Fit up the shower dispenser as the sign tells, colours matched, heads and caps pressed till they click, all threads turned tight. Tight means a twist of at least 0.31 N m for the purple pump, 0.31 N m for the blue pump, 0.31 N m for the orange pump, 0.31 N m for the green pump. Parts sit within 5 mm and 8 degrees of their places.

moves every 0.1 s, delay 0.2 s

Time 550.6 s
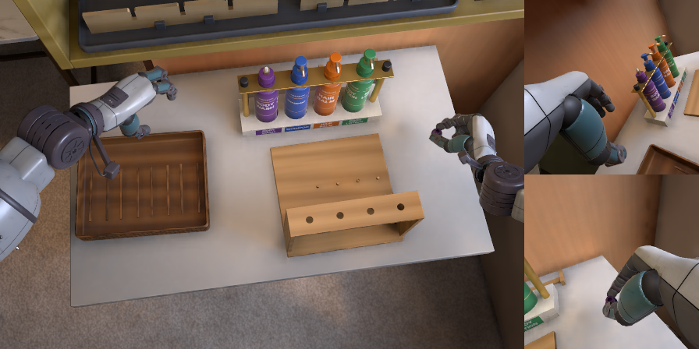C570 R610777379456582537554492584001t521544653i524575655m509556579e690683264 L449728370518595526446531421067t522486653i530398655m506398654e365676240

R493497502495493482500
R492497502495493481500
R491499502495493481500
R491500502495493482500t501508498i501492498
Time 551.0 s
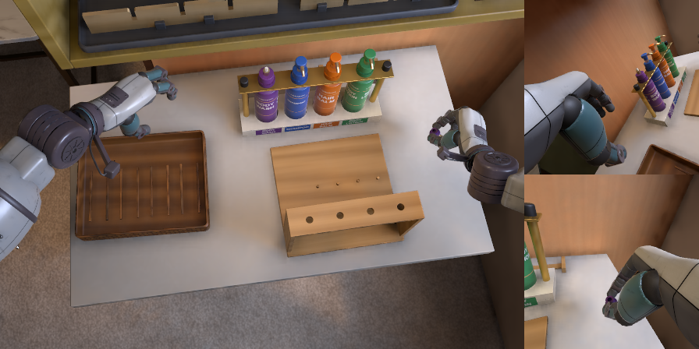C570 R608776379472592529544486589001t522544653i524575655m509556579e688680270 L449728370517595526446531421067t522486653i530398655m506398654e365676240

R491501502495493482500i501493498
R491501502495493482500
R489501502495493482500e481490527
R489502503495493482500i500493498e479490528
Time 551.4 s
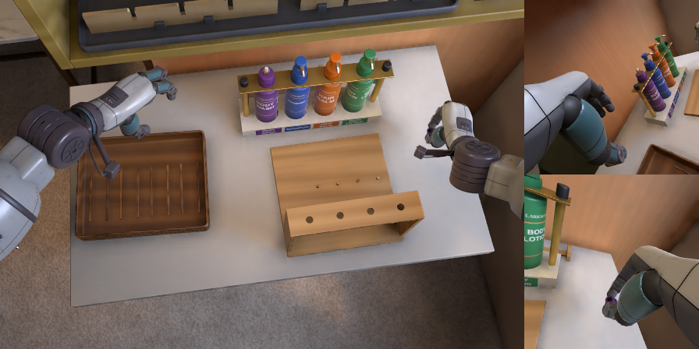C570 R606776380494598520531482594001t522543653i524575655m509556579e682677278 L449728370517595526446531421067t522486653i530398655m506398654e365676240

R489503502495493482500e476491529
R489504502495493482500e477494527
R489503502495493482500e477501525
R489504501495493482500e479506522
